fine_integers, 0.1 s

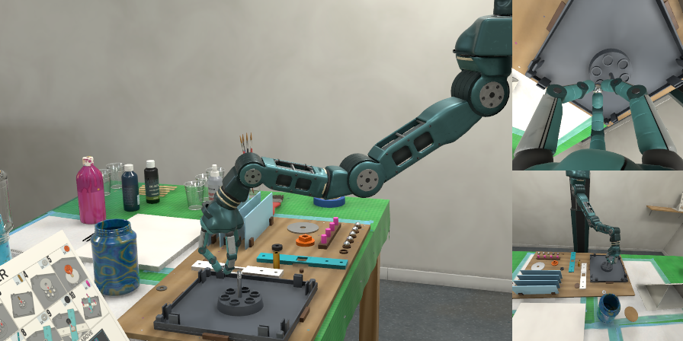R 615 315 129, -1 -1 -100, -96 -28 1, 13, tips 0 -15 152, 13 8 152, -13 7 152. Base. Camera 5 1700 753, 34 -90 -25, -94 -35 -3
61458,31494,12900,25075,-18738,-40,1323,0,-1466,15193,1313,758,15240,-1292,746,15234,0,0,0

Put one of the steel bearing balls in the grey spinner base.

61579,31688,12610,25177,-18746,-20,8,0,-545,14696,101,109,14576,-84,99,14569,1,0,-2
